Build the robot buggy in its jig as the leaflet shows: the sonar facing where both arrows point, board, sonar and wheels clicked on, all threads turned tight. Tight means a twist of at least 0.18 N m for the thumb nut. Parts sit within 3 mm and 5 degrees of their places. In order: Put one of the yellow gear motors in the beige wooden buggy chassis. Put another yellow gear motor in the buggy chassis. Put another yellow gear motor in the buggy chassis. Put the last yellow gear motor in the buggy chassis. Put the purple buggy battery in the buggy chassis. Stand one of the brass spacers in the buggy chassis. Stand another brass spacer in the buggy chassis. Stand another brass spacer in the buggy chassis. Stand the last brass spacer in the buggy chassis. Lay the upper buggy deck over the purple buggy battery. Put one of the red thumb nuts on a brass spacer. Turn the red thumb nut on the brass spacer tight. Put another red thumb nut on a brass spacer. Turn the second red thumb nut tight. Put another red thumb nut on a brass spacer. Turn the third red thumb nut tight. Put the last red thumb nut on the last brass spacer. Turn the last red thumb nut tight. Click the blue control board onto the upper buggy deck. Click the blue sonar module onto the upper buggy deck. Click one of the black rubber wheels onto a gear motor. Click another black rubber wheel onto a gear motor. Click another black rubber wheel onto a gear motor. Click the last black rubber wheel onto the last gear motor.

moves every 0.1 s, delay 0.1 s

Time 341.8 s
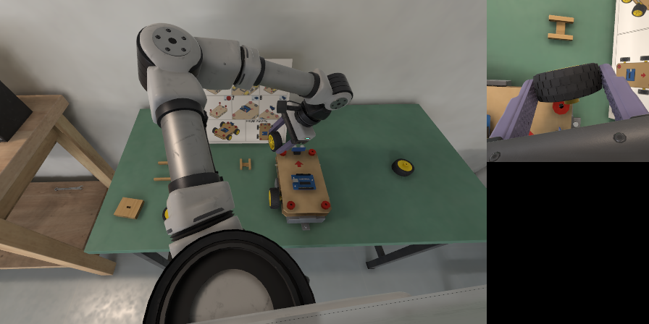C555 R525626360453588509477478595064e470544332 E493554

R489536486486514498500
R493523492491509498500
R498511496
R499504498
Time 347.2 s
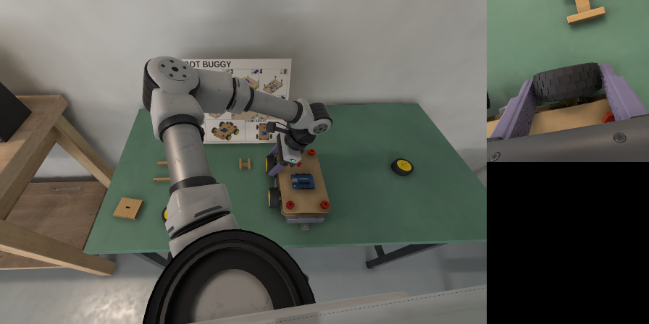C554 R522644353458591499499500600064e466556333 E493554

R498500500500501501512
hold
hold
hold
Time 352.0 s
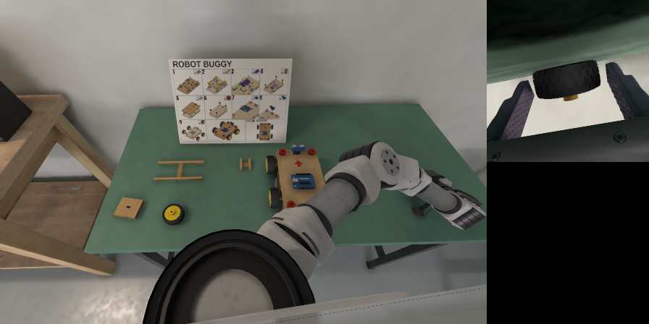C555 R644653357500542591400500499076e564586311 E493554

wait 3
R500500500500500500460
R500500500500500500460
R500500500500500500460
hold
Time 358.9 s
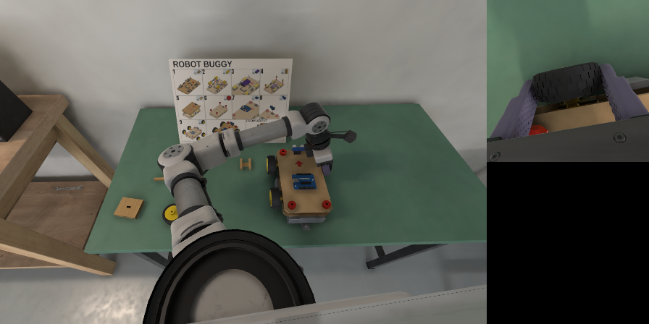C555 R570644354541591501502500400064e462606326 E493554

hold
hold
hold
R500497500
R501493500
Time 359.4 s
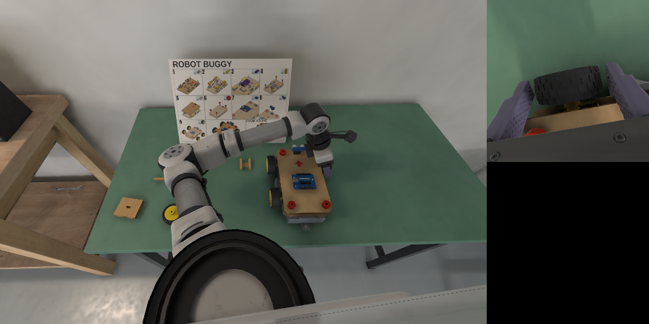C555 R571644354542591501502500400076e462606326 E493554

R502485500
R503476500501501500500
R503472500503506500500
R503475500506514500500
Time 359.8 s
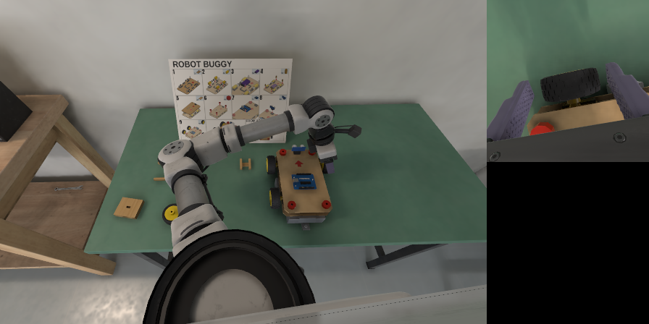C555 R571637354542591501501501400076e462603328 E493554

R502484500508518500500
R501492501508518500500
R500498500506513500500
hold
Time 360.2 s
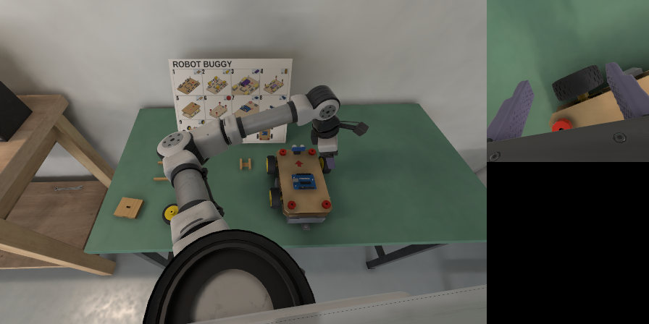C555 R572631354542591501478511403076e463598330 E493554

R500500500
hold
hold
B498497500
B490490500
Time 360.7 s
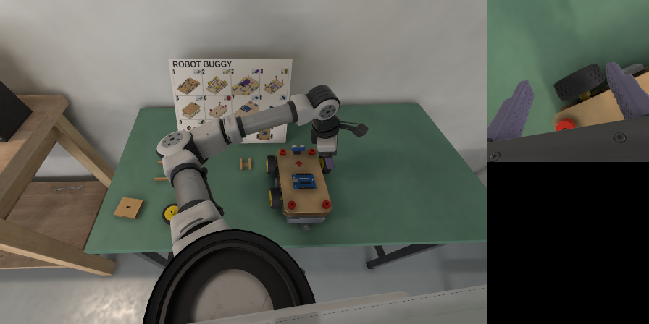C555 R572631354542591501475512404076e463598330 E493554

B479480500
B470472500
B469470500
B474475500
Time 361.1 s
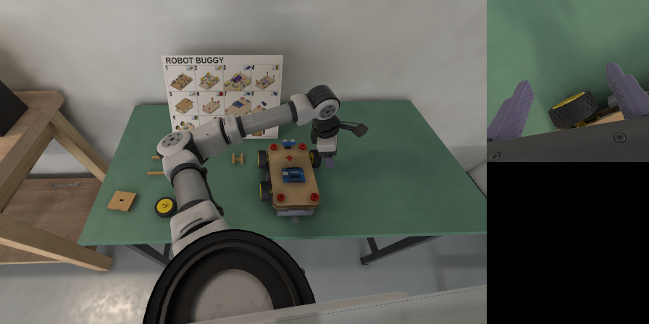C554 R574634349542591501476512404076e463601326 E493554

B484485500
hold
hold
hold
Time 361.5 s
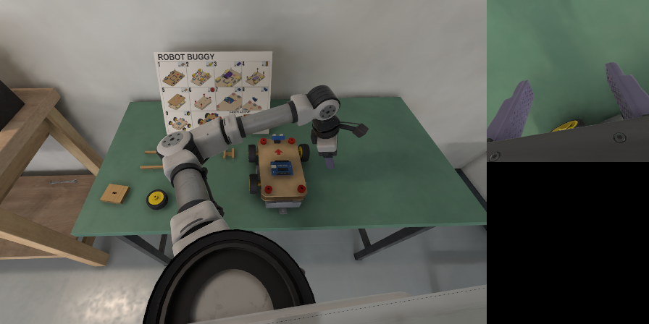C555 R573635353542591501476512404076e463601329 E493554

hold
hold
hold
hold
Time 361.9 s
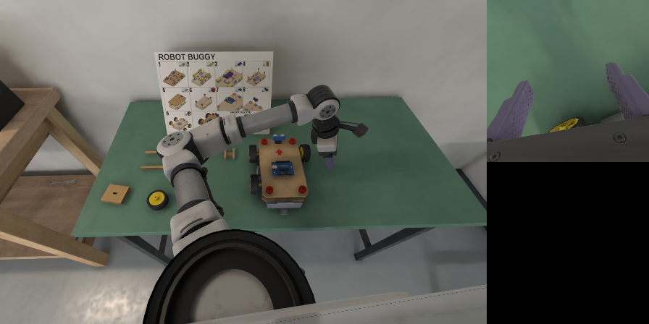C554 R570634352542591500474512404076e460601330 E493554

R495498499502502499500
R488495497504505499500
R476490495507509498500
R465486492510514497500
R454483490514518496500
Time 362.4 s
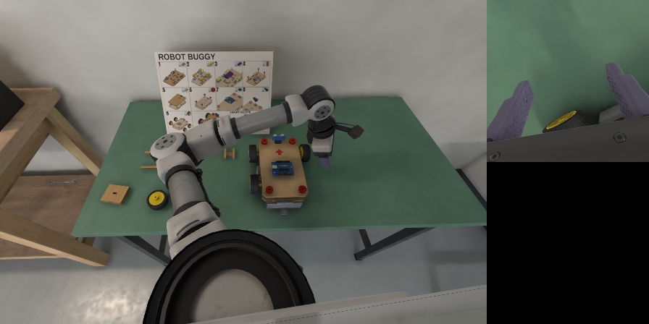C554 R565632351543590502468518407076e455600328 E493554

R448482488516520495500
R445483488518521495500
R444485488519521496500
R443488488519521497500e457514440
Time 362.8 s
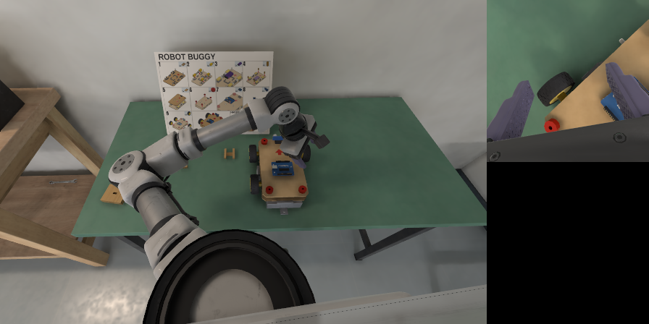C554 R545625347551586509448539424076e435602313 E493554

R443489487519521498500e463517436
R443491488520520498500
R444493488521520498500
R444496488521519499500
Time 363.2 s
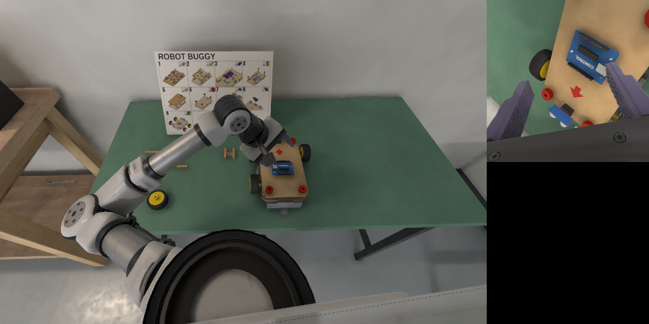C554 R523621342558580517432558455076e419608288 E493554

R444498488521519500500
R443500489522518500500e502525433
R443501489522518500500e509527437
R443504488523517501500e516527443
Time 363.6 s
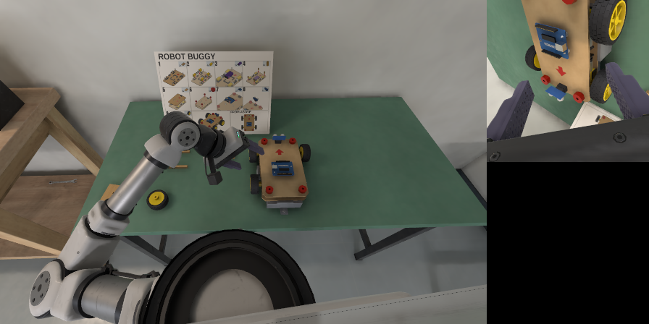C554 R500619338564573524426567493076e414617259 E493554

R443506488523517502500e518524450
R443509488523516502500e521523458
R442510489523515502500e522521466
R442513488524515503500e522520473
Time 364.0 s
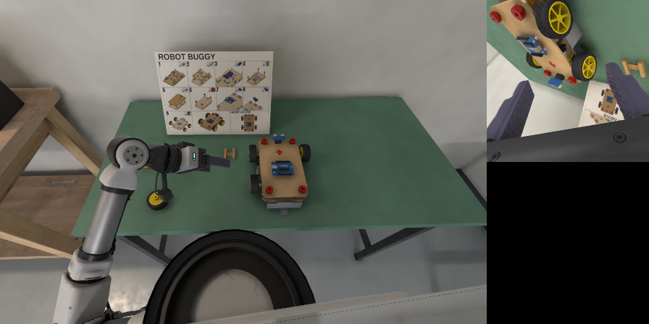C554 R478621333570565531428562531076e421627238 E493554

R442515488525515504500
R442517488525514504500
R443518488524513504500
R443521488525512505500
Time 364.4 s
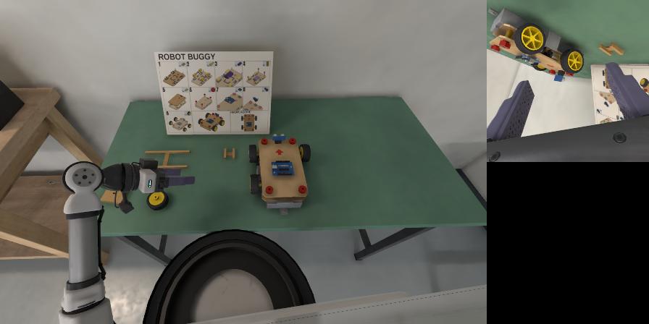C554 R454627329575555537436543564076e429635229 E493554

R444522489525511506500
R448522490523510505500
R456520491519508505500e497497501
R469516493514506504500e493491497
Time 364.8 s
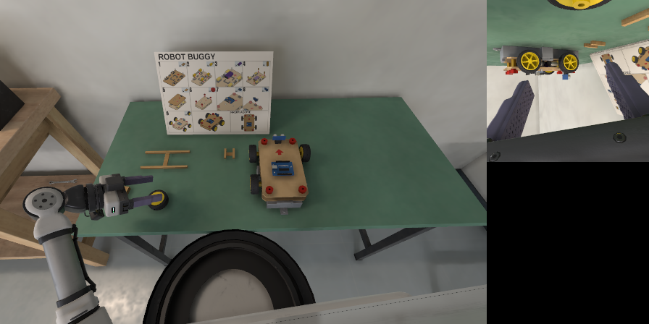C554 R432635324578546543446514583076e433638228 E493554

R480511496508503503500e493491496
R491505498504502501500
R497502500
R500500500500500500500
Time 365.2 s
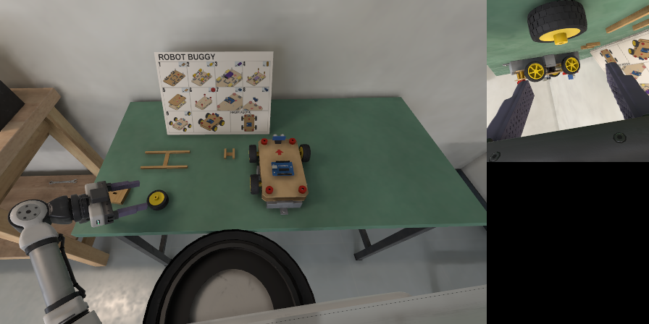C554 R423639322579542545451500587076e431635227 E493554

hold
R500500500
R500502501
R501506501
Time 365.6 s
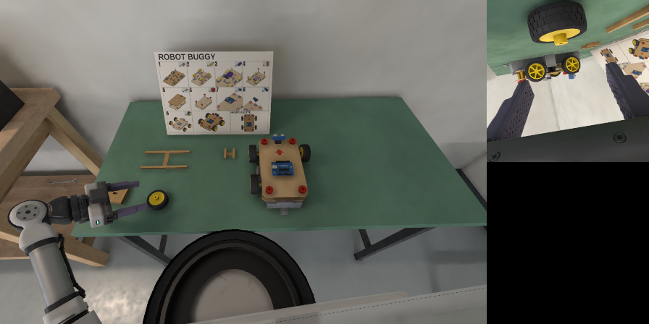C554 R423639322579542545451500587076e431635227 E493554

R502513501
R503521501
R505525502
R508525503
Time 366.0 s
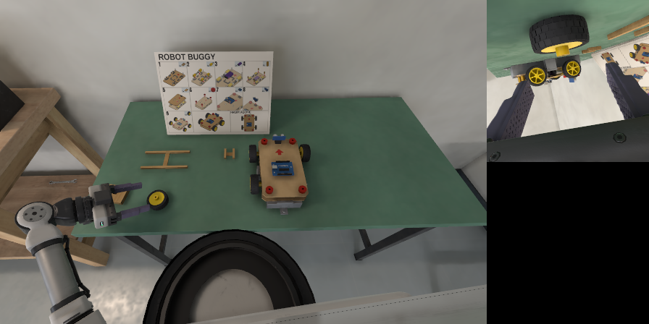C554 R424644323579542545451500587076e432637227 E493554

R510522505
R511518506
R510513506
R507508504
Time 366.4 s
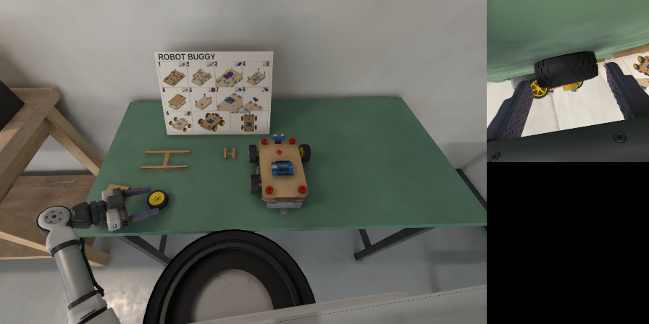C554 R427653324579542545450500587076e436641228 E493554

R504504502
R501502501
hold
R500500500
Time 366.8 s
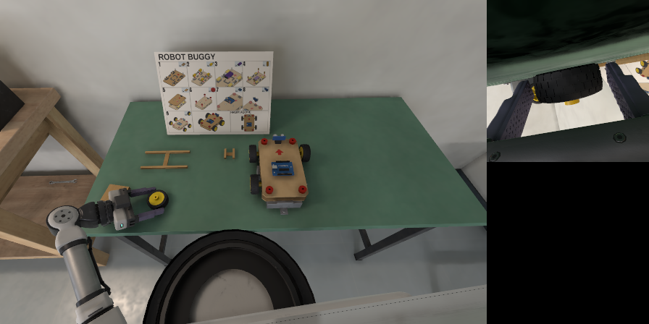C554 R429655326579542545450500587076e437642228 E493554

hold
R500500500500500500460
R500500500500500500460
R500500500500500500460
hold
R500500500500500500460
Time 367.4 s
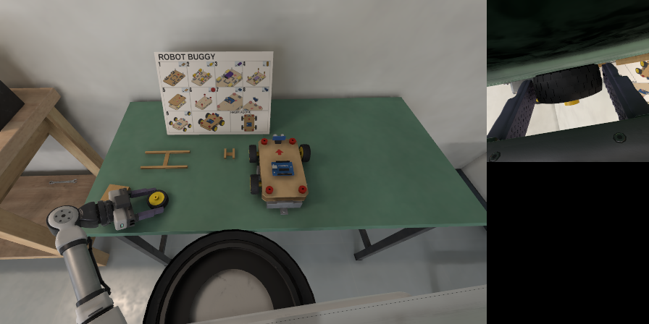C554 R429655326579542545450500587064e437642228 E493554

R500500500500500500490
R500499500500500500490
R500496500500500500490
R500492500
R500484500
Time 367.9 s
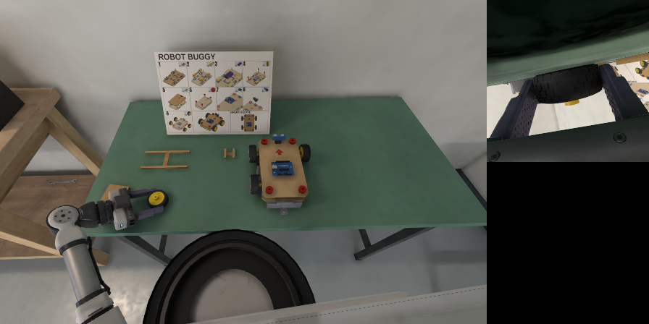C554 R429655326579542545450500587064e437642228 E493554

R500475500
R500467500
R500465500
R500471501
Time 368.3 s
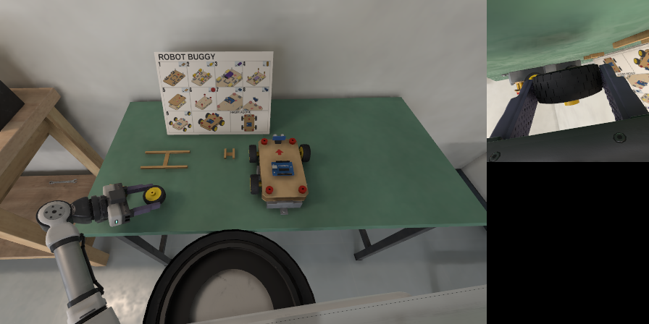C554 R429646325579542545450500587064e435640228 E493554

R500481501
R500491500
hold
hold
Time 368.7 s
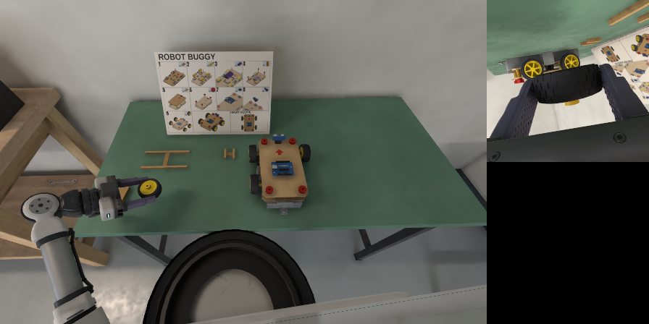C554 R429637326579542545451500587064e432637228 E493554

R500500500
hold
B500499500
B500494500
B499486500
B498477500
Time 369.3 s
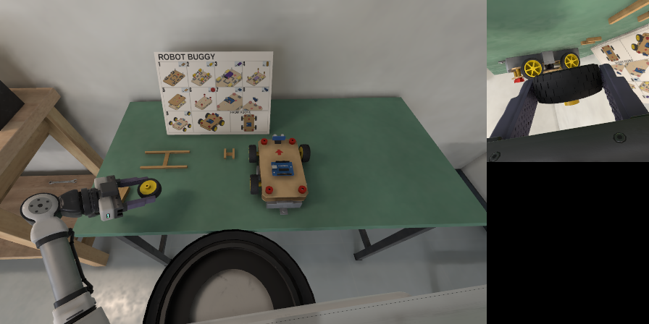C554 R430637326579542545451500587064e432637228 E493554

B497471500
B497465500
B496461500
B496458500
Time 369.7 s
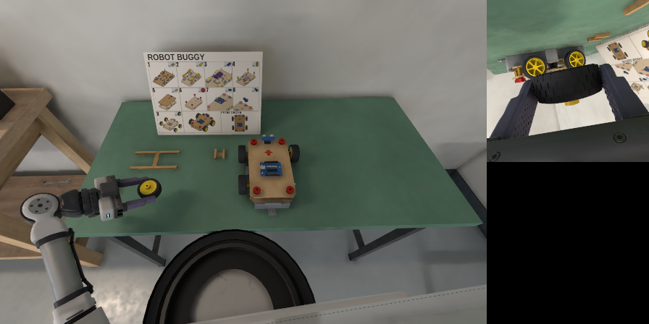C554 R434636327579542545450500587064e438636229 E493554

B496457500
B496458500
B496460500
B496463500
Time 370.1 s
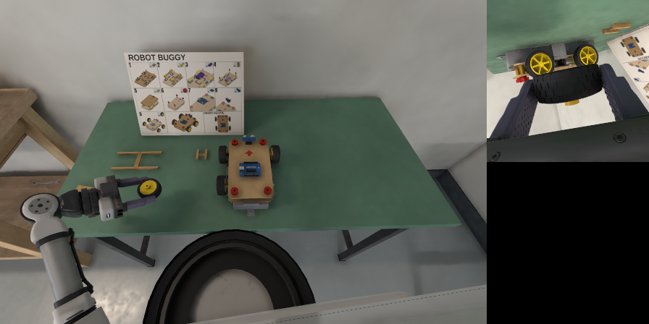C556 R438639320578542547448500586064e443639222 E493554

B497467500
B498473500
B498480500
B499488500
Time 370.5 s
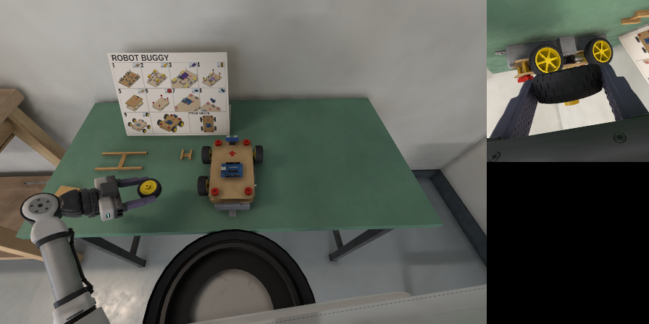C555 R437636324578542546449500586064e441636226 E493554

hold
hold
hold
hold
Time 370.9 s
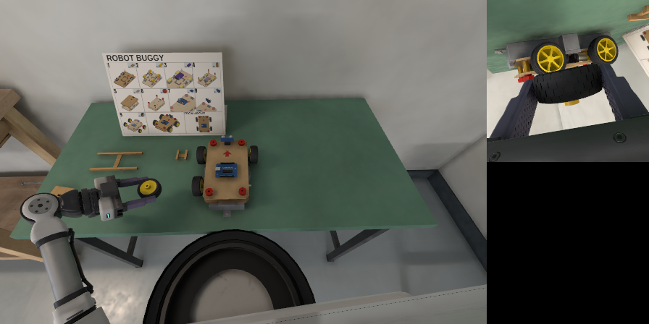C554 R430636325578542546449500586064e434636227 E493554

hold
hold
hold
R500495500
R500488500
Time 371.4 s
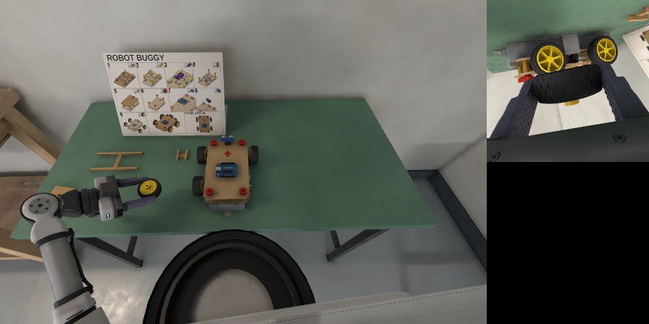C554 R431636325578542546449500586064e435636227 E493554

R501476500499500500500
R502466500498499499500
R507457501494498498500
R512451502490496497500
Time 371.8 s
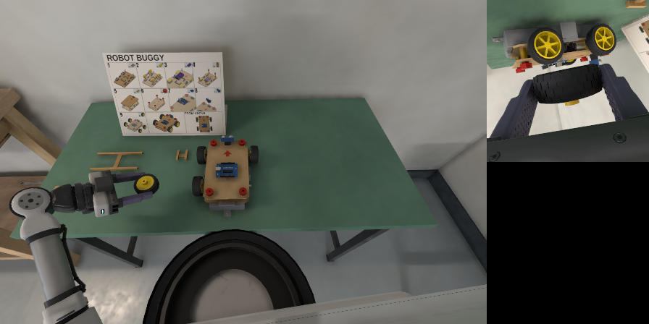C554 R431628324578543546449502586064e432633227 E493554

R519445502484493496500
R523441502480491495500
R526441503478490494500
R527443503477489494500e473448502
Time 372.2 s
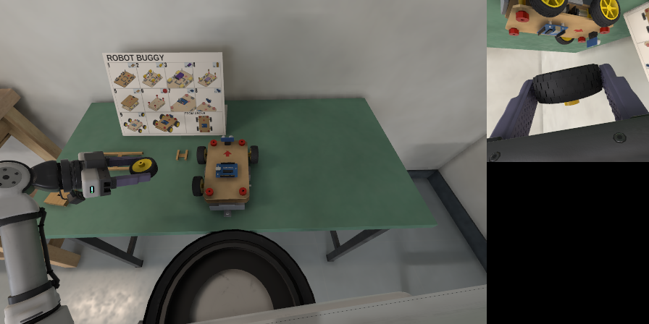C554 R438607325576548543442521579064e423621226 E493554

R527448503477488494500e476446502
R527453503477488494500e480446503
R526460503478488495500
R526465503478487496500
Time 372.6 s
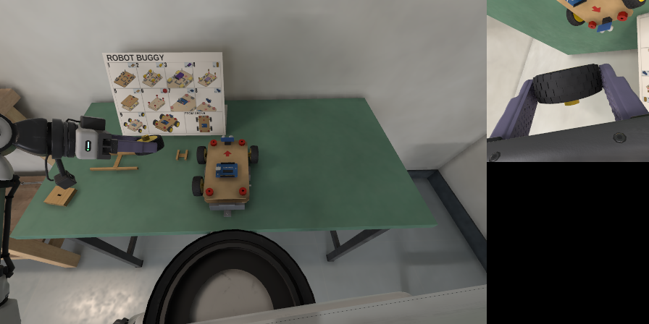C554 R448586326573556538434548558064e413599227 E493554

R526470503478486496500
R527474503478486496500
R527481503478486496500
R526486503479485497500
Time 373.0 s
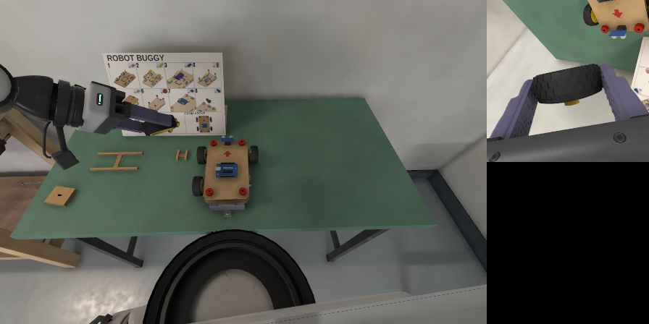C554 R459574328570564533429564527064e409579230 E493554

R526492503479485497500
R526496502479485498500
R526502502479484498500
R526507502480483499500
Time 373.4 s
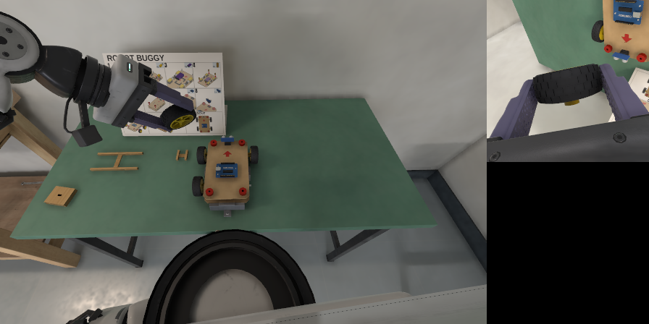C554 R470570329566570527429570492064e409562232 E493554

R526513503480483499500e509460506
R526518503480483500500
R526524503480483500500e509468513
R526528502481482501500e503485519
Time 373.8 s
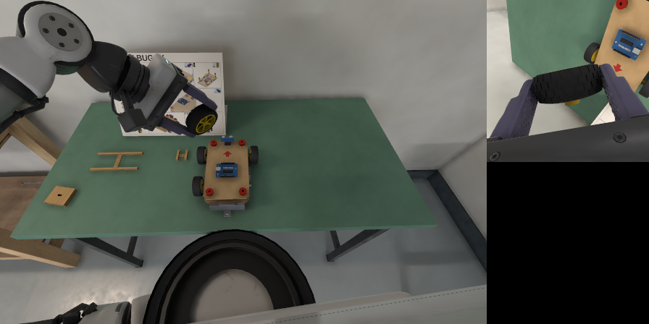C554 R480574330561576521436563457064e413546235 E493554

R526533502482482501500e498498525
R526538502482481501500e496502529
R526545502482481501500e496507534
R526550502482481502500e497507538
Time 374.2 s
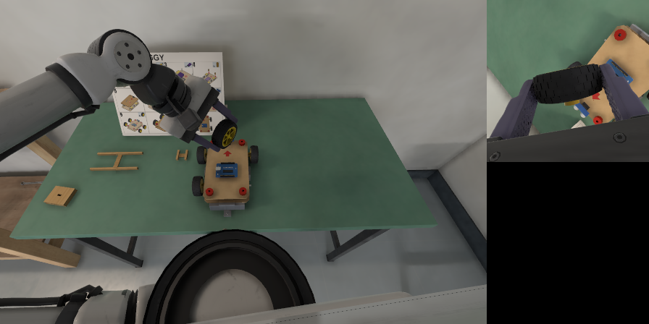C554 R491587331556582515450547428064e413542245 E493554

R526556502483481503500e498509542
R526560503483480504500e500508546
R526565502484480504500e506507552
R525569502484480504500e512502556
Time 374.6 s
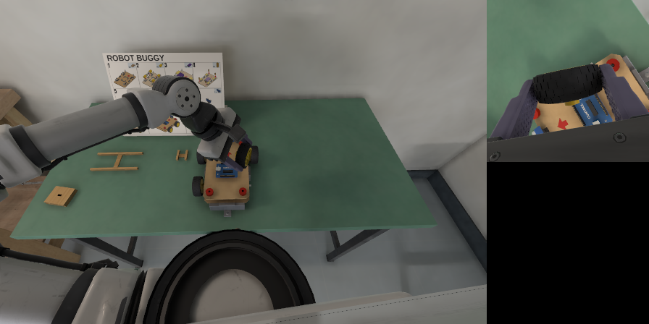C554 R501609332550586508471526408064e412546261 E493554

R523567502486481504500e517499557
R519561502488483504500e519500554
R513545501492488503500e516502540
R508530500495492502500e511503526
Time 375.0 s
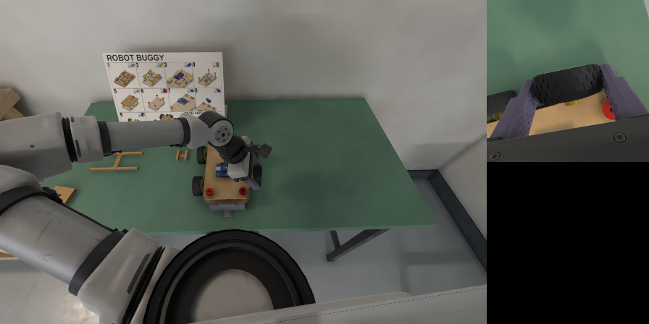C554 R511636333544590502495505400064e418547284 E493554

R503514501e507502513
Re503501505
hold
hold
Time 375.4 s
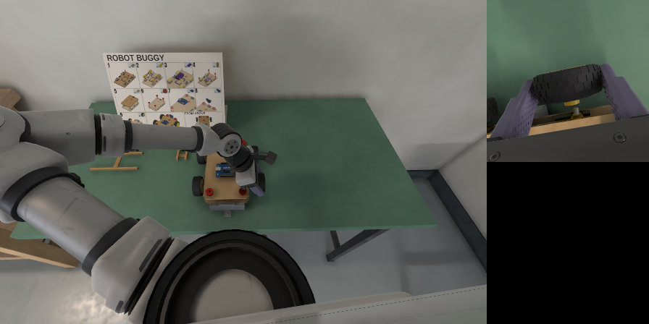C554 R513644333542591501502500400064e421548291 E493554

R499502499
R498504499
R497506499500499500500
R496507500
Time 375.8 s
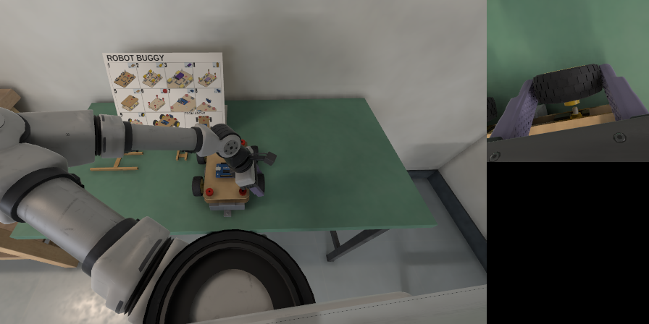C554 R513644333543590501502500400064e420548290 E493554

R495505499
R494502500
R495500500
R496500500
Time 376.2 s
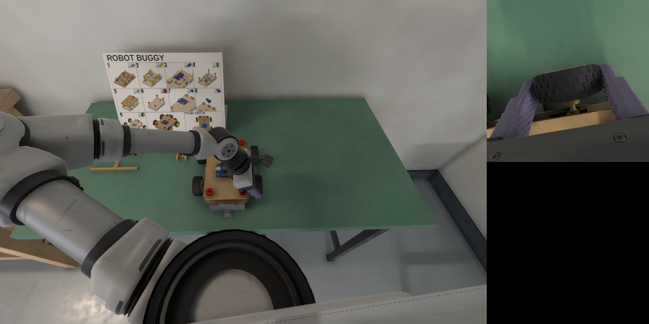C554 R511646333542591502503500400064e420549290 E493554

hold
R499500500
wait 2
R497500500
R495500500
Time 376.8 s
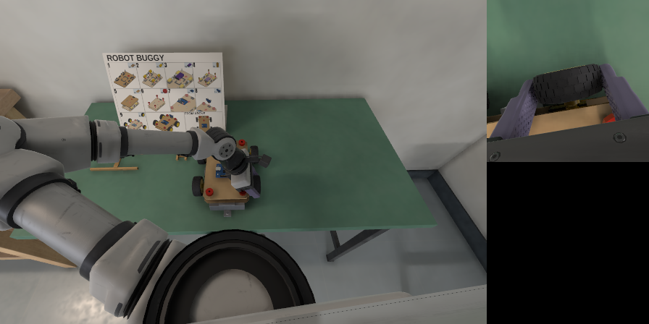C554 R510646333542591502503500400064e419549289 E493554

R491500500
R488500500
R486500500
R485501501
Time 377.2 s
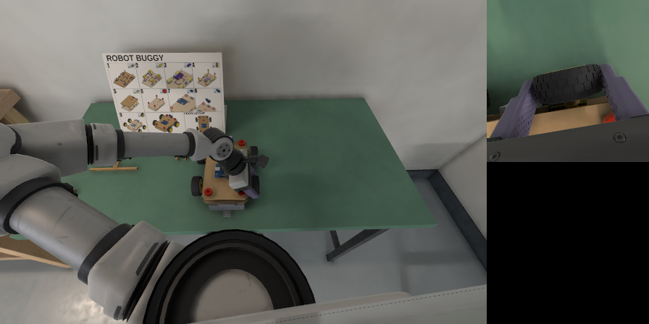C554 R509646332544590501502501400064e417550287 E493554

R485501501
hold
R488501502
R491502502
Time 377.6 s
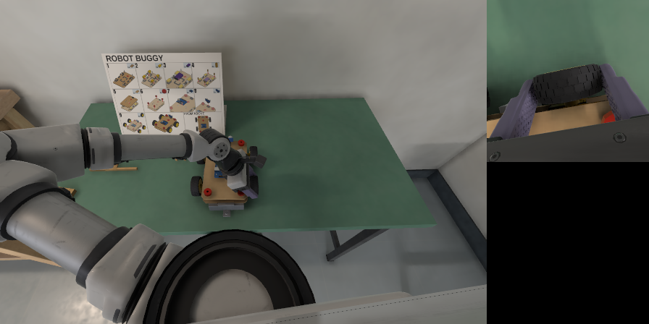C554 R507644333546589501501501400064e415550286 E493554

R496501502
R500501502
R503501502
R504500501
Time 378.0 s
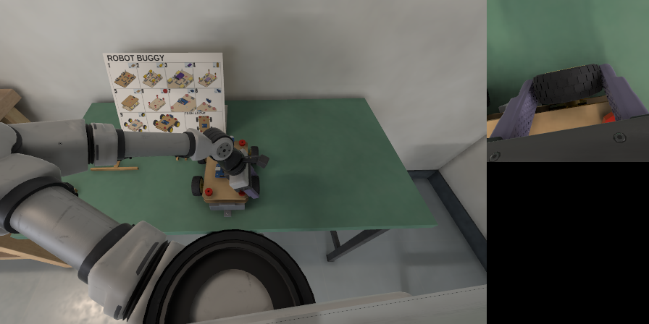C554 R509646333543590501502500400064e418550288 E493554

R504500501500500500500
hold
hold
hold
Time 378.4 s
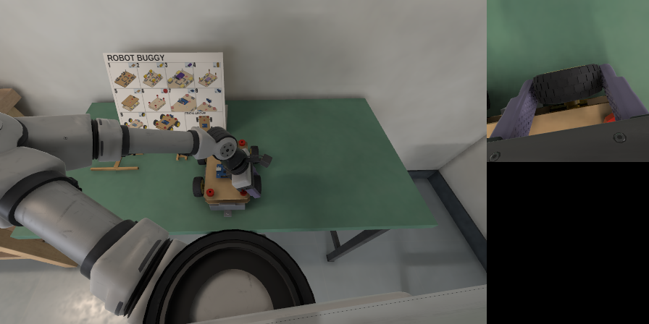C554 R510646333542591501503500400064e420549289 E493554

R501500500500500499522
hold
hold
hold
hold
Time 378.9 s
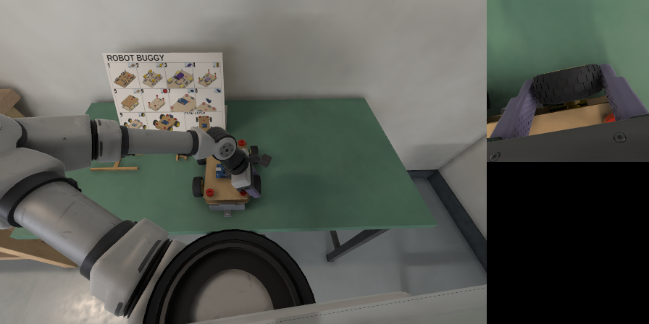C554 R510646333543590501503500400066e419549289 E493554

hold
hold
hold
R501497500
R501492500
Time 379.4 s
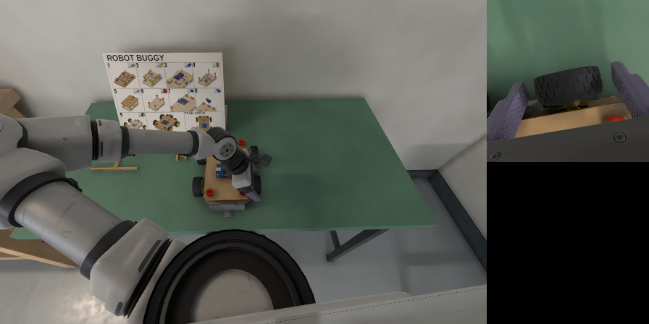C554 R510646333543590501503500400086e419549289 E493554

R502482499
R503471499e500488490
R504462497e495494484
R503457493e492499479
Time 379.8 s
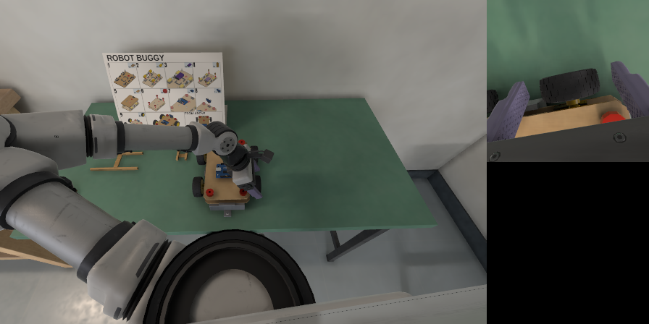C554 R511640333543590501503500400086e419546287 E493554

R502455488e493493475
R502453485e495490474
R502459485e493500478
R501470488e492509485
